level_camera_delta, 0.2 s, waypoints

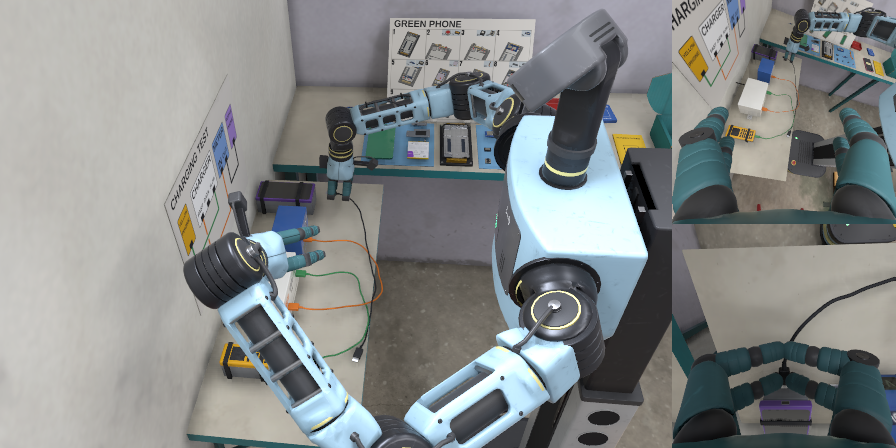R -36 1031 1179, -4 100 2, -13 1 -99, 0, tips 19 -5 107, 19 6 107, -19 9 109, -19 -9 109. L -125 650 620, 12 66 74, 98 -22 4, 112, tips 19 66 131, 19 -66 131, -19 -66 131, -19 66 131. Base. Camera 1077, -3 69 72, 100 5 0

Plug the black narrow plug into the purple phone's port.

R489502502498498496500t500505496i500493494m500490493r500510493 L500500500500500500500r500500500
